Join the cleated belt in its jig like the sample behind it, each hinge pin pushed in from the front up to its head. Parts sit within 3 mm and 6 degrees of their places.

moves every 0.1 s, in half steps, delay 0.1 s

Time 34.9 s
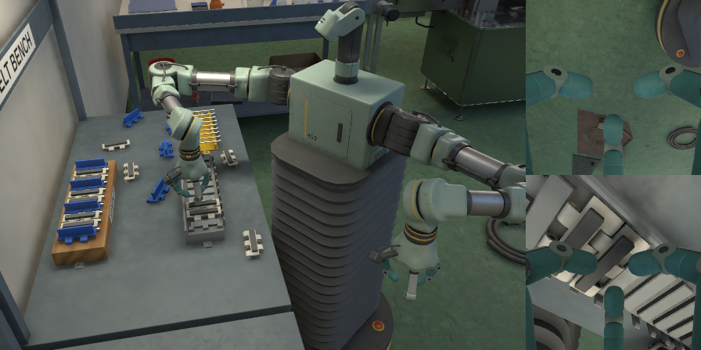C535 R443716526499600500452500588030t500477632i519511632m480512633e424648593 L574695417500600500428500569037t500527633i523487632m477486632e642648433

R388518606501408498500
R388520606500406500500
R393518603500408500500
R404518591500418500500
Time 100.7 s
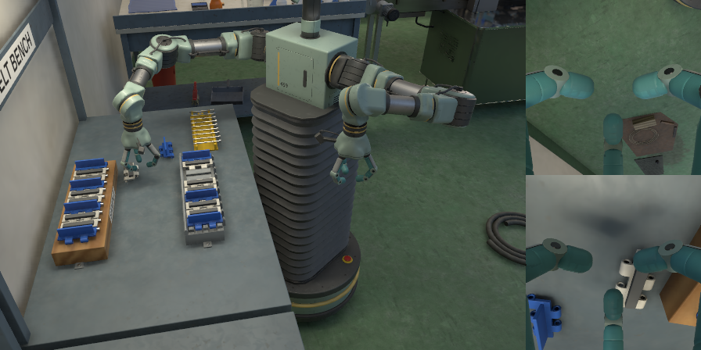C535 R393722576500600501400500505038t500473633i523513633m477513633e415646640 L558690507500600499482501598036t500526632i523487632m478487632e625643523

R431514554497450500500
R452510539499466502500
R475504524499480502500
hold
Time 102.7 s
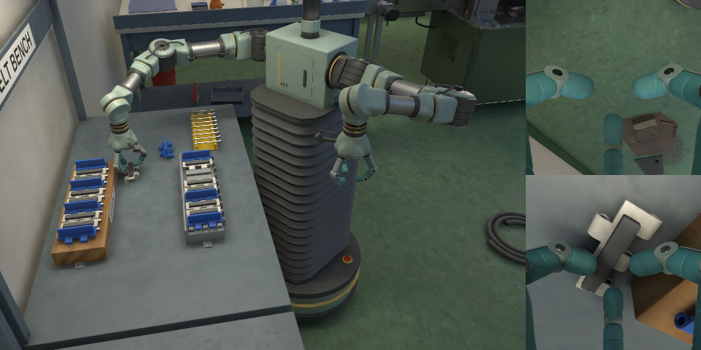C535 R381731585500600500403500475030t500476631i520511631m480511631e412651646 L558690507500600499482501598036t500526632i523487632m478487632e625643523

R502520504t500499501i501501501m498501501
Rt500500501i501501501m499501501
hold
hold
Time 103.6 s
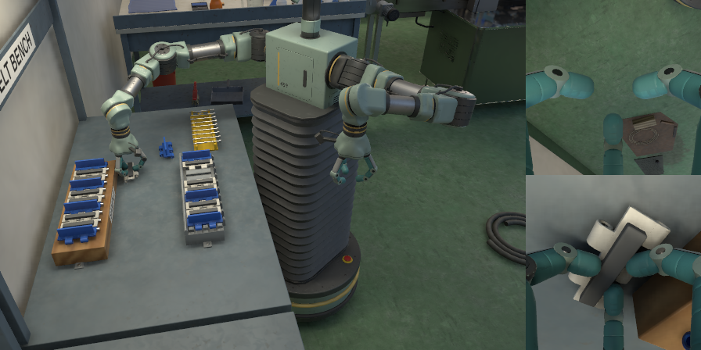C535 R381734585500600500403500474023t500480633i516510633m483510632e412654645 L558690507500600499482501598036t500526632i523487632m478487632e625643523

Rt500501499i498498498m502498498
R500496503
R500486503t500503499i498498499m502498499
R500474503i497498499m502498499
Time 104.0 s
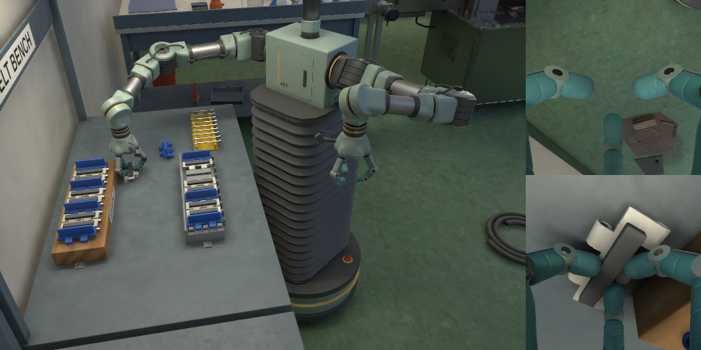C535 R381734585500600500403500474022t500480632i515509631m484509631e412654645 L558690507500600499482501598036t500526632i523487632m478487632e625643523

R503460502
R508446503500504500500m502498499
R526432499500518500500
R549420494500536500500i499498499
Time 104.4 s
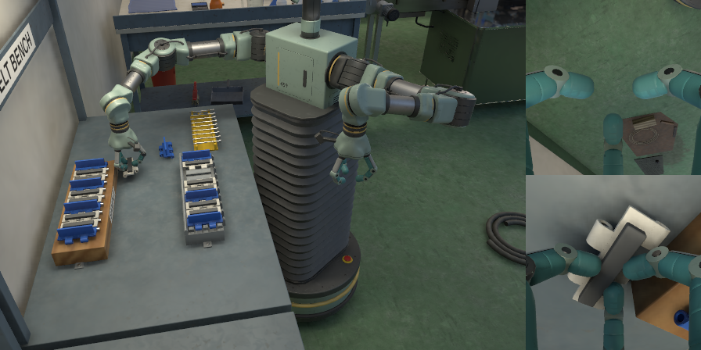C535 R382728585500600500403500475020t500480632i514509631m485509631e412651646 L558690507500600499482501598036t500526632i523487632m478487632e625643523

R581424487500560500500
R605432482500578500500
R621446479501590498500
R626456476500596497500
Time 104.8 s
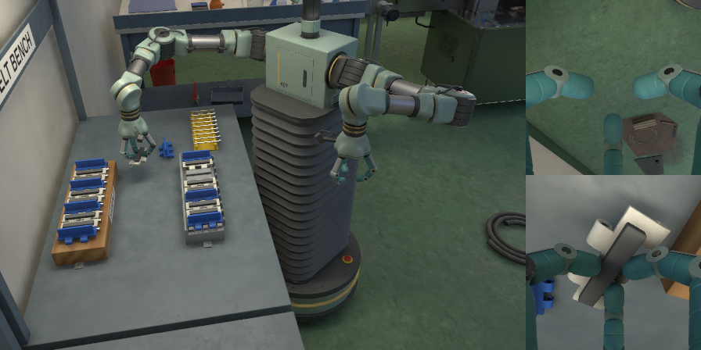C535 R397715582500600500401500516020t500480632i514509631m485509631e412640650 L558690508500600499482501598036t500526632i523487632m478487632e625643523

R629462475498598499500
R628464477500598500500
R628462477500598500500e511492471
R628464477501596498500
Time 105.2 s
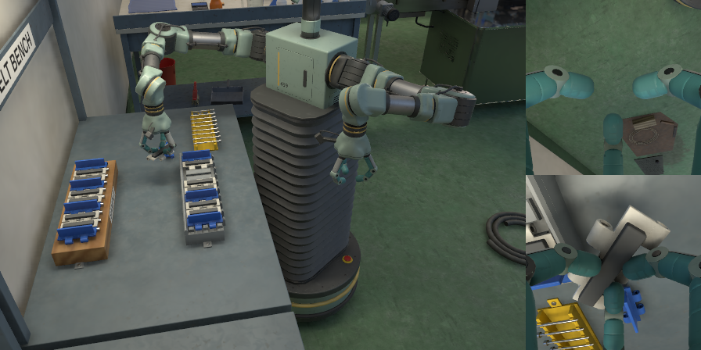C535 R416710578500600500421500561020t500480632i514509631m485509631e413637648 L558690507500600500482501598036t500526632i523487632m478487632e625643523

R627476478500596497500
R620492478500592500500
R598522485500576500500
R573548489500556500500i500497499
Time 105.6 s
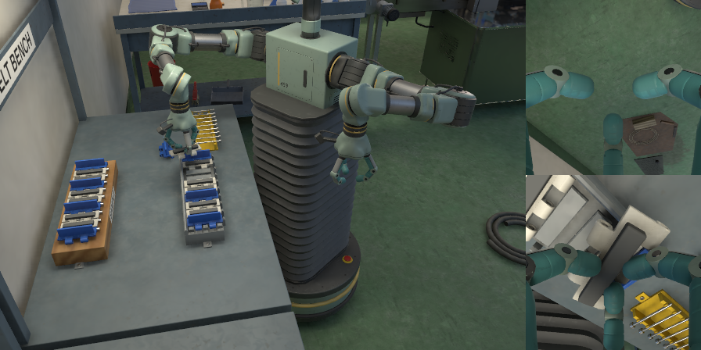C535 R437707574500600500463500593020t500480632i514509631m485509631e415637642 L558690507500600500482501598036t500526632i523487632m478487632e625643523

R541560495500534497500
R518554499
R505534504
hold
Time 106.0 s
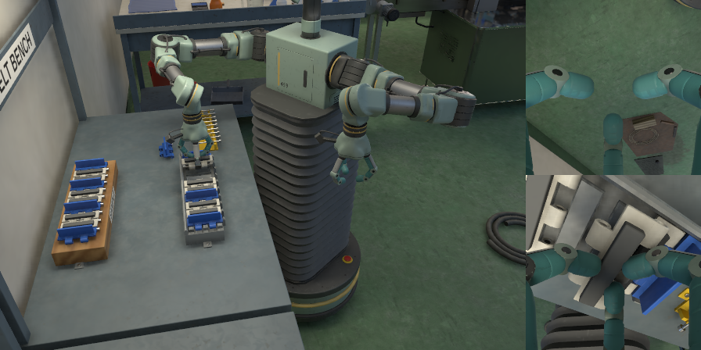C535 R444716572501600500482500598020t500480632i514509631m486509631e416644636 L558690507500600500482500598036t500526632i523487632m478487632e625643523

hold
R500498503
hold
Rm500498500
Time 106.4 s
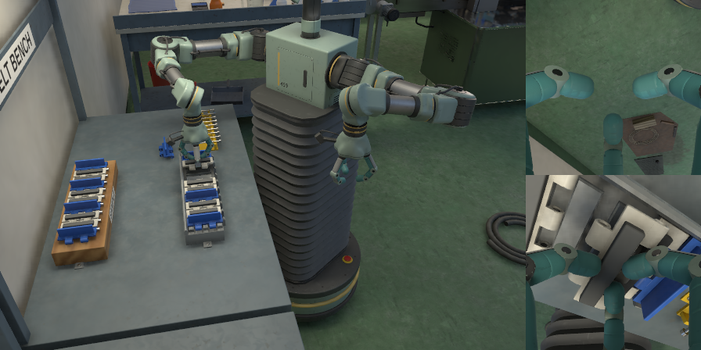C535 R444717573501600500482500598020t500480632i514509631m486509631e416645636 L558690507500600499482501598036t500526632i523487632m478487632e625643523

hold
hold
R498498503
hold
hold
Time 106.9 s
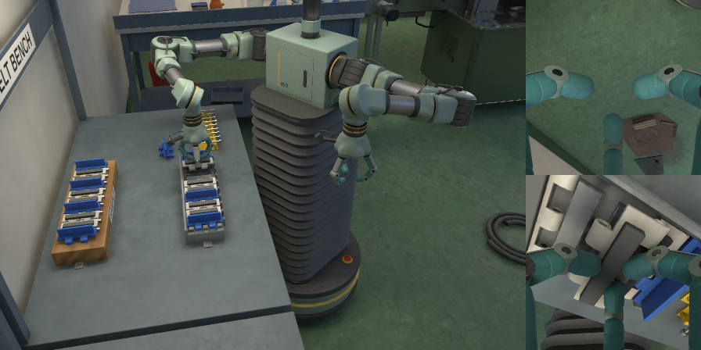C535 R444717572501600500482500598020t500480632i514509631m485509632e416645636 L558690507500600499482501598036t500526632i523487632m478487632e625643523

hold
R500504503500502500500
R502510501500504500500
R503516502
R502520501
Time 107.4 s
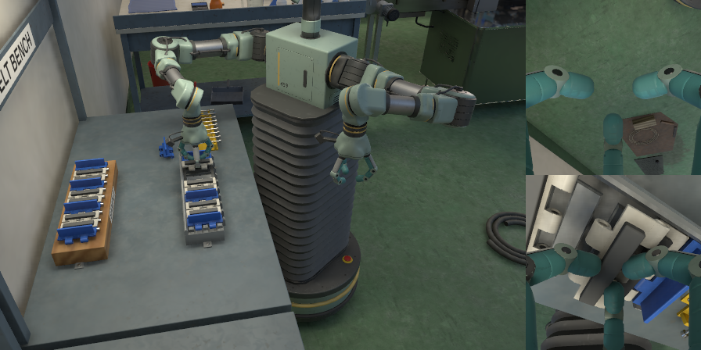C535 R444718572501600500483500599020t500480632i514509631m485509632e416646636 L558690507500600499482501598036t500526632i523487632m478487632e625643523

R500520503
R500520503
R500518503
R500516503
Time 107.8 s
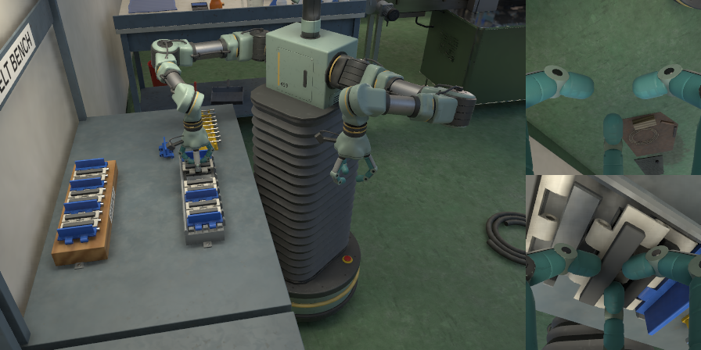C535 R444722572501600500484500599020t500480632i514509631m485509632e416648636 L558690507500600500482501598036t500526632i523487632m478487632e625643523

hold
Rt500503498i500498500m500497499
R500500503
hold
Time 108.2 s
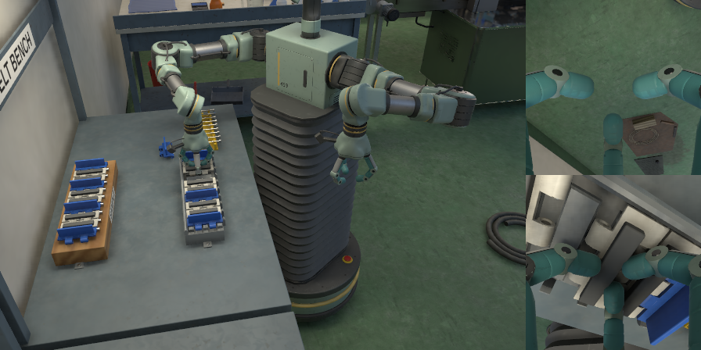C535 R444724572501600500484500599020t500480632i514508631m485509632e416650635 L558690507500600499482501598036t500526632i523487632m478487632e625643523

hold
Rt500502499i500499500m500499499
Rt500501500i500501500m500500501
Rt500498500i502501500m499501500
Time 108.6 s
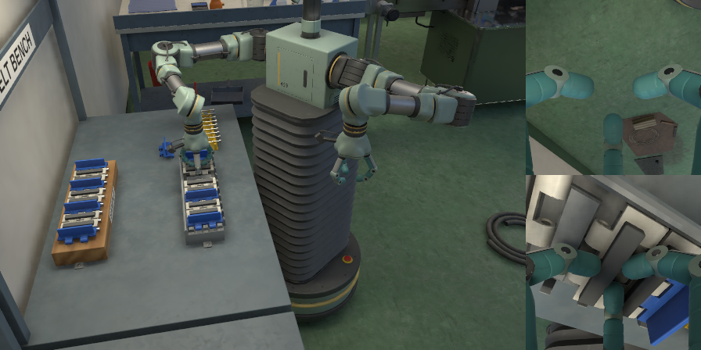C535 R444724572500600500484500599020t500480632i514508631m485509631e416650635 L558690507500600499482501598036t500526632i523487632m478487632e625643523

Rt500497500i503502500m497501500
hold
Rt500498500m497501500
Rt500499500i503502501m498501500
